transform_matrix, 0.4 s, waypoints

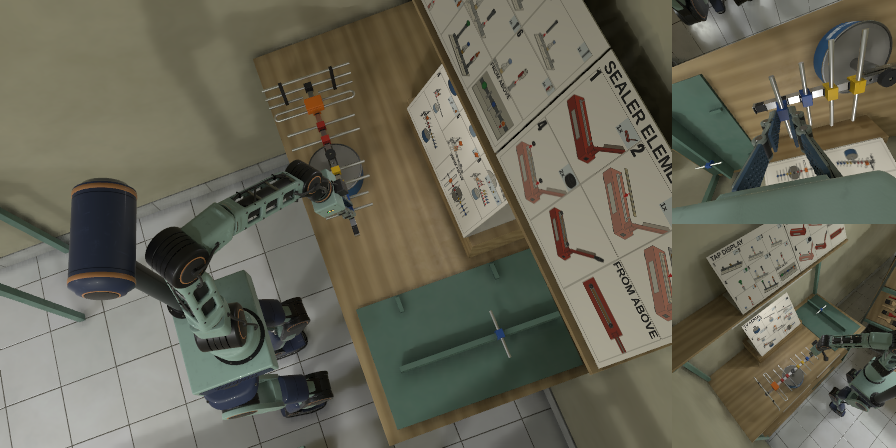R 414 205 219, 27 -2 -96, 4 100 0, 17. Base. Camera 370 -372 1782, 0 33 -94, 94 -32 -11
matrix: -0.961 0.044 0.272 0.414 0.041 0.999 -0.017 0.205 -0.273 -0.005 -0.962 0.219; gripper: 0.017
base: 0.000 0.000 0.000

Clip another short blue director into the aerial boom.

matrix: -0.961 0.061 0.270 0.415 0.056 0.998 -0.025 0.205 -0.271 -0.009 -0.962 0.193; gripper: 0.000
